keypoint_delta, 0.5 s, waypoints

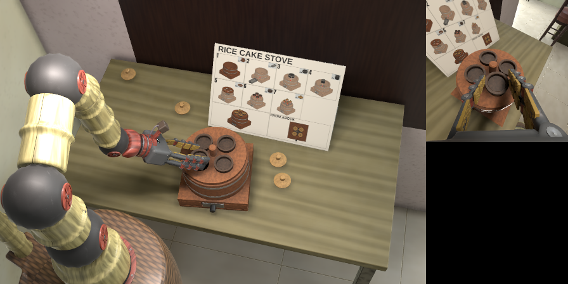R -156 1378 824, 73 66 20, 39 -14 -91, 55. Base. Camera 2368, -7 85 53, 100 8 0

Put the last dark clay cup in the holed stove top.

R502522498501499497498501505 B500500500
